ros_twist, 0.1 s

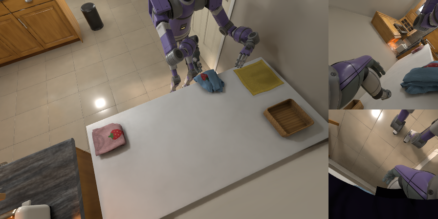R 345 -3 820, 97 0 -26, -26 2 -97, 70, tips 15 4 124, 21 89 125, 4 89 125, -13 90 122. L 518 188 932, 38 -55 -74, -42 61 -67, 48, tips 15 -15 125, 21 -78 125, 4 -78 125, -12 -79 122. Base. Camera 1088 -532 1833, -46 11 -88, 39 92 -9

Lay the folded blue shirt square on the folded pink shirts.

right_twist: {linear: {x: 0.001, y: -0.009, z: 0.002}, angular: {x: 0.59, y: -0.19, z: -0.08}}
right_gripper: {position: 0.075}
right_thumb: {thumb_x: 0.000, thumb_y: 0.000, thumb_z: 0.000}
right_index: {index_x: 0.000, index_y: 0.000, index_z: 0.000}
right_middle: {middle_x: 0.000, middle_y: 0.016, middle_z: 0.000}
right_ring: {ring_x: 0.000, ring_y: 0.016, ring_z: 0.000}
left_twist: {linear: {x: -0.059, y: -0.018, z: -0.016}, angular: {x: -0.09, y: -0.08, z: 0.14}}
left_gripper: {position: 0.053}
left_thumb: {thumb_x: 0.000, thumb_y: 0.016, thumb_z: 0.000}
left_index: {index_x: 0.000, index_y: -0.013, index_z: 0.000}
left_middle: {middle_x: 0.000, middle_y: -0.017, middle_z: 0.000}
left_ring: {ring_x: 0.000, ring_y: -0.013, ring_z: 0.000}
cmd_vel: {linear: {x: 0.000, y: 0.000}, angular: {z: 0.00}}
